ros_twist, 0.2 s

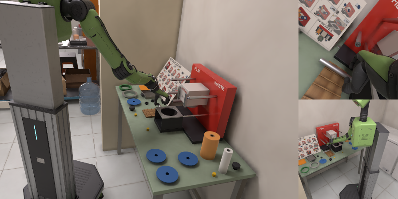R 374 -563 72, -6 -7 -100, 48 -88 3, 18, tips 17 24 106, 17 70 107, 6 43 74, -10 40 66. Base. Camera -954 -747 775, 88 18 -44, 24 -97 8

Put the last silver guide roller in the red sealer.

twist: {linear: {x: -0.003, y: -0.012, z: -0.010}, angular: {x: -0.02, y: 0.05, z: 0.15}}
gripper: {position: 0.018}
thumb: {thumb_x: 0.000, thumb_y: 0.000, thumb_z: 0.000}
index: {index_x: 0.000, index_y: 0.000, index_z: 0.000}
middle: {middle_x: 0.000, middle_y: 0.000, middle_z: 0.000}
ring: {ring_x: 0.000, ring_y: 0.000, ring_z: 0.000}
cmd_vel: {linear: {x: 0.000, y: 0.000}, angular: {z: 0.00}}
